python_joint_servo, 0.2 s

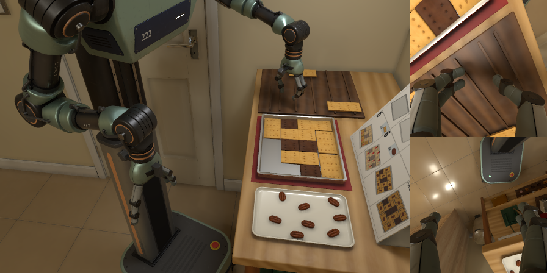R joints -40 2 141 1 -101 -89, 202 -240 98, 0 0 -100, 0 100 0, 126, tips 0 -75 146, 12 74 147, -12 74 147. L joints -25 57 108 52 -76 0, 322 448 66, 0 0 -100, -96 27 0, 46, tips 0 32 145, 12 -31 146, -12 -31 146. Torso joints 916. Base. Camera 630 -623 728, -43 65 -62, 86 51 -6
right.servo_j([-0.700, 0.029, 2.466, 0.022, -1.764, -1.548])
right.gripper.move(0.126)
right.move_thumb(0.000, -0.075, 0.146)
right.move_index(0.012, 0.074, 0.147)
right.move_middle(-0.012, 0.074, 0.147)
left.servo_j([-0.432, 1.001, 1.891, 0.911, -1.322, 0.000])
left.gripper.move(0.046)
left.move_thumb(0.000, 0.032, 0.145)
left.move_index(0.012, -0.031, 0.146)
left.move_middle(-0.012, -0.031, 0.146)
torso.move(0.916)
base.move(0.000, 0.000, 0.000)

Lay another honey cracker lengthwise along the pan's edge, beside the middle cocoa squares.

left.servo_j([-0.487, 1.145, 1.788, 1.059, -1.181, -0.222])
